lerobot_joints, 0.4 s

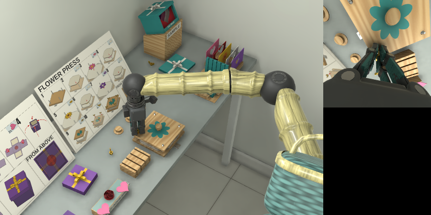R joints 98 27 81 85 97 85 164, 833 -38 866, 0 0 -100, -96 27 0, 7. Torso joints 531. Base. Camera -182 441 2143, 60 -35 -72, -50 -87 0
{"j1.pos": 97.5, "j2.pos": 26.6, "j3.pos": 80.9, "j4.pos": 85.4, "j5.pos": 96.9, "j6.pos": 85.1, "j7.pos": 163.9, "grip.pos": 7, "t1.pos": 530.6, "forward.pos": 0.0, "left.pos": 0.0, "turn_left.pos": 0.0}

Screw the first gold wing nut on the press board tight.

{"j1.pos": 97.5, "j2.pos": 26.6, "j3.pos": 80.9, "j4.pos": 85.4, "j5.pos": 96.9, "j6.pos": 85.0, "j7.pos": 163.4, "grip.pos": 35, "t1.pos": 530.6, "forward.pos": 0.0, "left.pos": 0.0, "turn_left.pos": 0.0}
